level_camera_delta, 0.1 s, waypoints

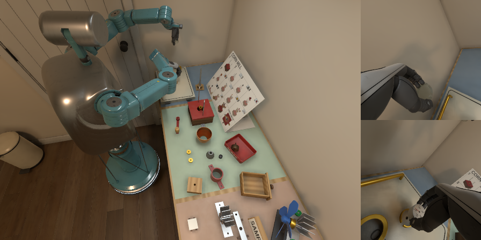R -76 796 965, 0 100 0, 91 0 40, 34, tips 15 21 124, 21 71 125, 3 71 125. L -56 598 1076, 0 100 0, -24 0 -97, 42, tips 15 -18 125, 21 -74 126, 4 -75 125. Base. Camera 1666, -3 81 59, 100 4 0

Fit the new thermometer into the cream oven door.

R498506501500500500486t501516497i499491498m500494498 L499500500499500500485t500489498i500507499m500504499 B499500500
